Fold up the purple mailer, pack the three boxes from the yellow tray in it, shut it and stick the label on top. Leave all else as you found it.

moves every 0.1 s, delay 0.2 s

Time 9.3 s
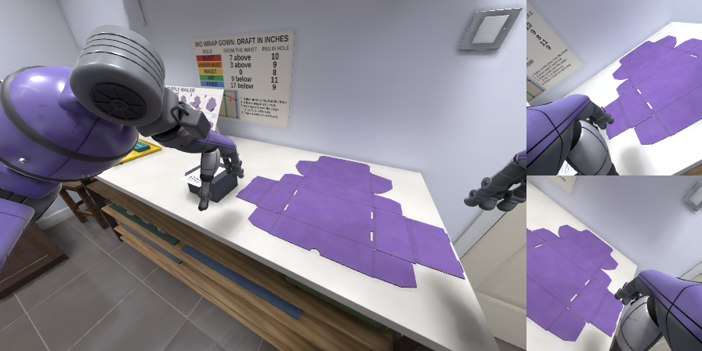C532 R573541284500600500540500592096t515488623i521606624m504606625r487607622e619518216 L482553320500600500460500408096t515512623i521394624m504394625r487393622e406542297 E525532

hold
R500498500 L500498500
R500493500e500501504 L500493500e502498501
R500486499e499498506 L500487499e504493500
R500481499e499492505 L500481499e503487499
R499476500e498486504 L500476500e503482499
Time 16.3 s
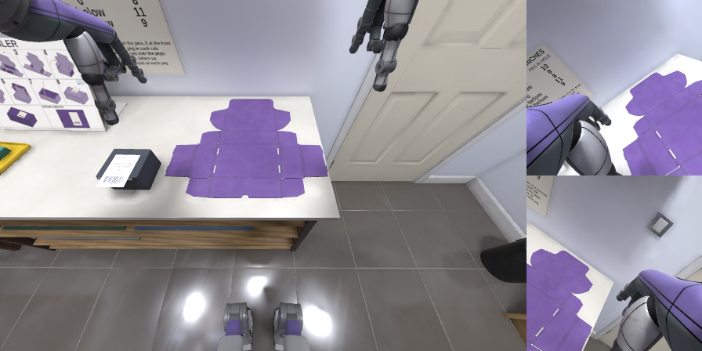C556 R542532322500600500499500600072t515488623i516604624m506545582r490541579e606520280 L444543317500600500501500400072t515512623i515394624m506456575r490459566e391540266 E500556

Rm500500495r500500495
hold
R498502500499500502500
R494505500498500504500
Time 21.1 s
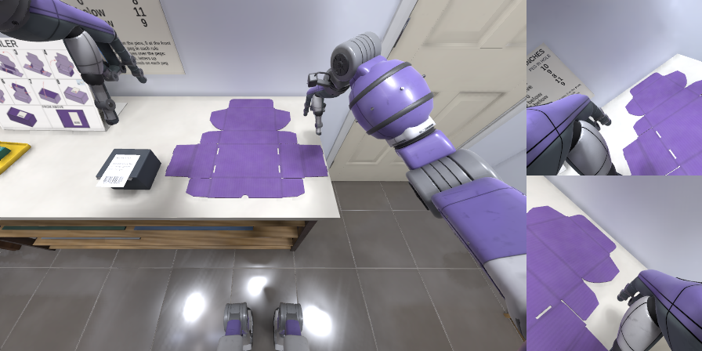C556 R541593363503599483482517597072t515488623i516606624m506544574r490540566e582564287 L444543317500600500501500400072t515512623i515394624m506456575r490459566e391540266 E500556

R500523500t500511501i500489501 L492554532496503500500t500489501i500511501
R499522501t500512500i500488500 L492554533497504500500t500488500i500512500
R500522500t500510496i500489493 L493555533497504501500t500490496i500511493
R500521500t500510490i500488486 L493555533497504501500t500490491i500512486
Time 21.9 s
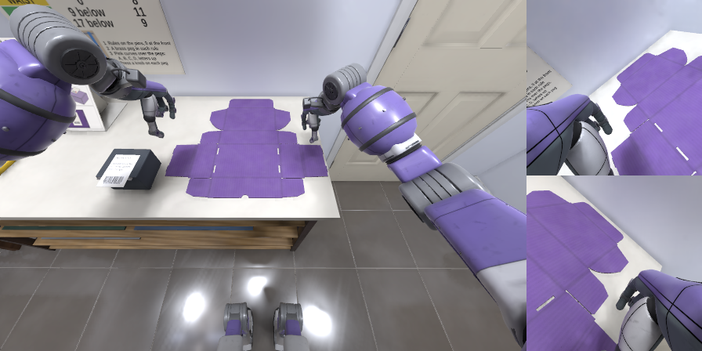C556 R540609363503599483482517597031t516514610i516577608m506544574r490540566e580570283 L439585342499599490491490401031t516486610i516423608m506456575r490459566e394554264 E500556

R500513500t499501500i500497499 L493553535497504500500t499499500i500503499
R500512500t500505500i501494499m500500498r500500498 L492551534497504500500t500495500i501506498m500500498r500500498
R500511500t500502499i500499500m500499500r500499500 L494548528498503501500t500499499i500501500m500500499r500501500
R500511500i500502500r500500501 L496541520499502501500t501499499i500498501
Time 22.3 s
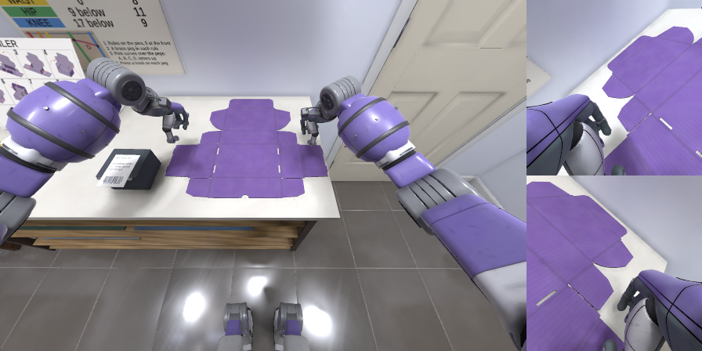C556 R540614363503599483482517597027t516517607i516574607m506544574r490540566e580572282 L436604355498599485486485402027t516483607i516426607m506456575r490459566e404561272 E500556

Rm500500501r500500501 L498525510m500500501r500500501
R500502499t500499500
hold
hold
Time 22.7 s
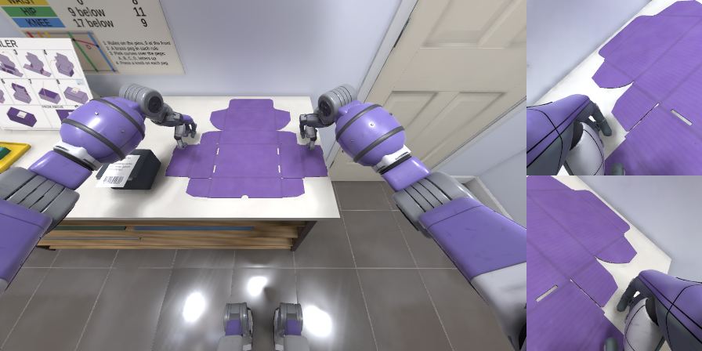C556 R540618363503599483482517597025t516519606i517575607m506544574r490540566e579573282 L434618362497598483484483403026t517482607i517425608m506456574r490460566e410564275 E500556

R500501500 L500502500
R500509500 L500510500
R500516500 L500516499
R500514500 L500514499
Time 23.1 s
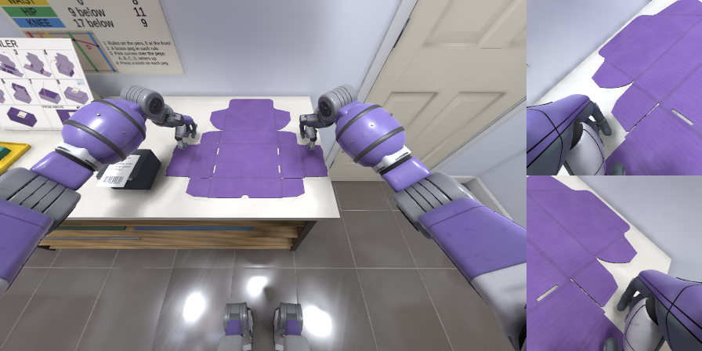C556 R541618363503599483482517597026t516519606i517575607m506544574r490540566e579574281 L434618362497599483484483403026t517482607i517425608m506456574r490460566e410565275 E500556

R500506500 L500506500
R500502500 L500502500
R500502499 L500502499
R500502495 L502502495
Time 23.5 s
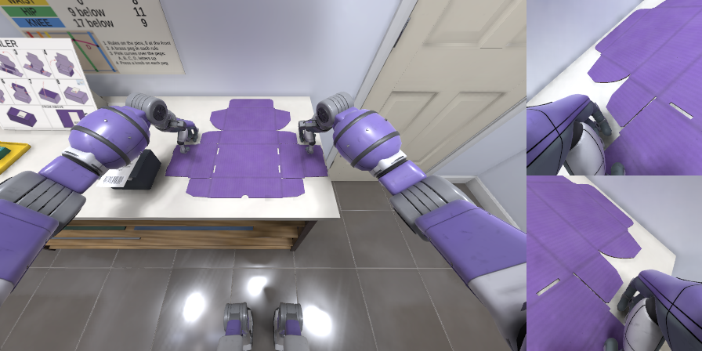C556 R540623362503599483482517597026t516519606i517575607m506544574r490540566e578575281 L434623361497599483484483403026t517482607i517425608m506456574r490460566e411566275 E500556

R500501489 L505501489
R500502478i500500501 L506502478
R500502470499500500500 L506502469
R503502465 L506502465
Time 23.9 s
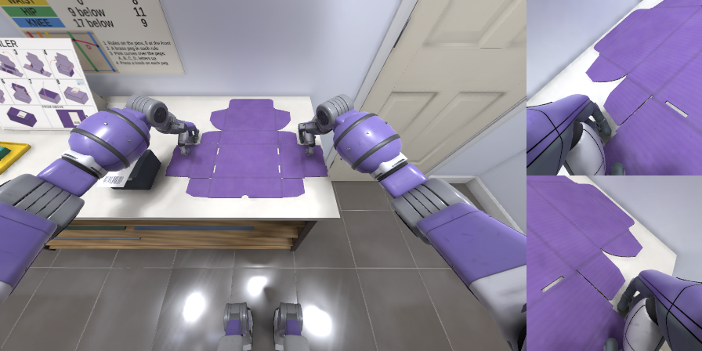C556 R540623358503599484482516597026t516519606i517575607m506544574r490540566e581577277 L436623357497599484484483403026t517482607i517425607m506456574r490460566e408567271 E500556

R506502464 L506502464
R510502464 L510502464i499500500
R514502464i499499501 L514502464
R516502465 L516502465
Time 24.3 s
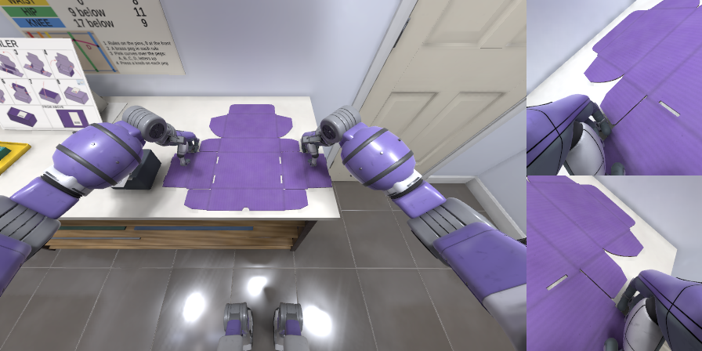C556 R542623346503599484482516597026t516519606i516576607m506544574r490540566e590580268 L438623344497599484484484403026t517482607i517425607m506456574r490460566e400569261 E500556

R516502465 L516502465
R516503465 L516502465
R517503464 L516502464i500500501
R517502464 L516502464
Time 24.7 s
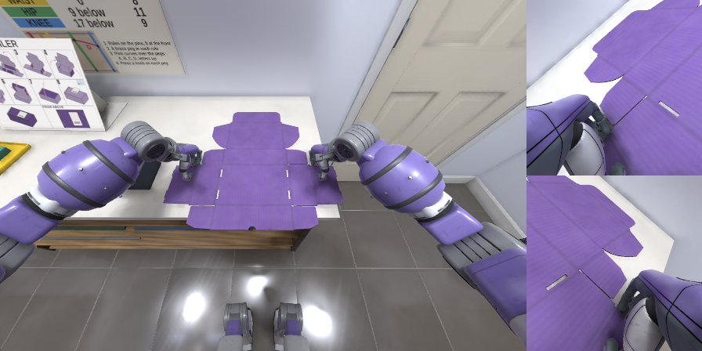C556 R549623332503599484482516597026t516519606i516575608m506544574r490540566e600580256 L445623330497599484484484403026t517482606i516424607m506456574r490460566e396569253 E500556

R516502465 L516502465
R511502471 L511502471
R505502479 L506502479
L501502489i500501501
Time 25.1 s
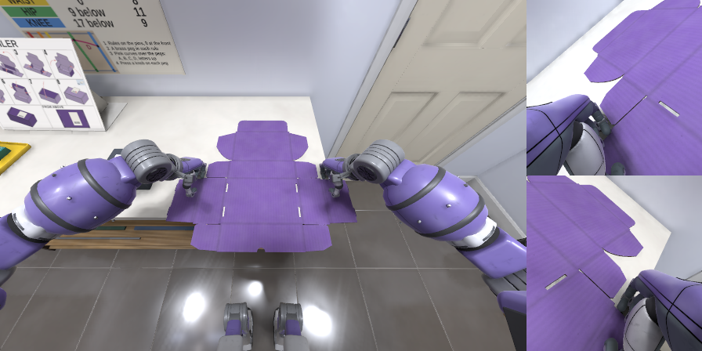C556 R555623317503599484482516597026t516519606i516575608m506544574r490540566e609576245 L452623315497599484484484403027t517482606i516424607m506456574r490460566e394569247 E500556

R501502496i500501500
hold
hold
R500486501t500497501i499503500 L503489497499503500500
